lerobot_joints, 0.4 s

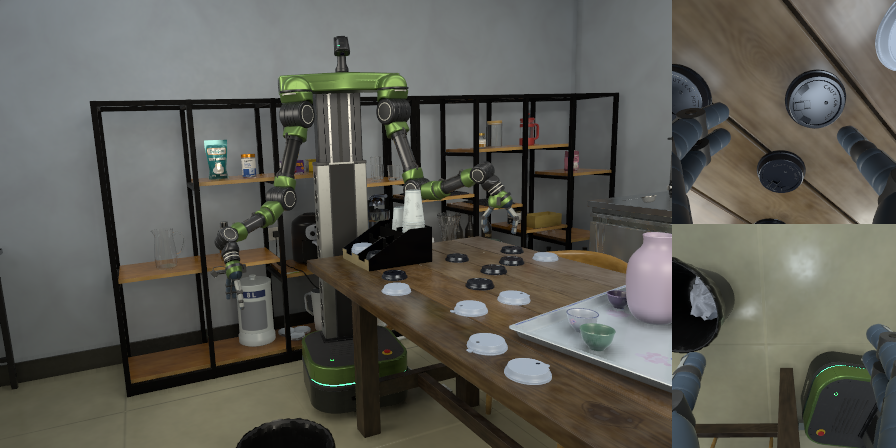R joints 47 16 61 40 -62 103, 464 -544 694, 0 0 -100, -97 -26 0, 126, tips 0 -74 145, 12 73 147, -12 73 147. L joints 28 16 95 -15 -74 -158, 541 492 890, -1 -1 -100, 64 77 -2, 88, tips 0 53 146, 12 -52 147, -12 -52 147. Torso joints 639. Base. Camera 2313 -525 1276, -97 20 -17, 21 98 -5
{"right_j1.pos": 47.4, "right_j2.pos": 15.7, "right_j3.pos": 61.5, "right_j4.pos": 39.9, "right_j5.pos": -62.5, "right_j6.pos": 103.3, "right_grip.pos": 100, "right_thumb_x.pos": 0.0, "right_thumb_y.pos": -74.4, "right_thumb_z.pos": 145.5, "right_index_x.pos": 11.5, "right_index_y.pos": 73.3, "right_index_z.pos": 146.5, "right_middle_x.pos": -11.5, "right_middle_y.pos": 72.9, "right_middle_z.pos": 147.0, "left_j1.pos": 27.7, "left_j2.pos": 15.6, "left_j3.pos": 95.1, "left_j4.pos": -14.8, "left_j5.pos": -74.3, "left_j6.pos": -158.0, "left_grip.pos": 70, "left_thumb_x.pos": 0.0, "left_thumb_y.pos": 53.1, "left_thumb_z.pos": 145.5, "left_index_x.pos": 11.5, "left_index_y.pos": -51.9, "left_index_z.pos": 146.8, "left_middle_x.pos": -11.5, "left_middle_y.pos": -51.7, "left_middle_z.pos": 146.7, "t1.pos": 639.2, "forward.pos": 0.0, "left.pos": 0.0, "turn_left.pos": 0.0}

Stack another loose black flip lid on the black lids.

{"right_j1.pos": 47.4, "right_j2.pos": 15.7, "right_j3.pos": 61.6, "right_j4.pos": 39.9, "right_j5.pos": -62.5, "right_j6.pos": 103.3, "right_grip.pos": 100, "right_thumb_x.pos": 0.0, "right_thumb_y.pos": -74.7, "right_thumb_z.pos": 145.3, "right_index_x.pos": 11.5, "right_index_y.pos": 73.9, "right_index_z.pos": 146.5, "right_middle_x.pos": -11.5, "right_middle_y.pos": 73.3, "right_middle_z.pos": 146.9, "left_j1.pos": 28.6, "left_j2.pos": 21.6, "left_j3.pos": 77.4, "left_j4.pos": -15.8, "left_j5.pos": -62.1, "left_j6.pos": -155.5, "left_grip.pos": 70, "left_thumb_x.pos": 0.0, "left_thumb_y.pos": 53.3, "left_thumb_z.pos": 145.5, "left_index_x.pos": 11.5, "left_index_y.pos": -51.9, "left_index_z.pos": 146.8, "left_middle_x.pos": -11.5, "left_middle_y.pos": -51.8, "left_middle_z.pos": 146.7, "t1.pos": 639.2, "forward.pos": 0.1, "left.pos": 0.2, "turn_left.pos": 0.0}
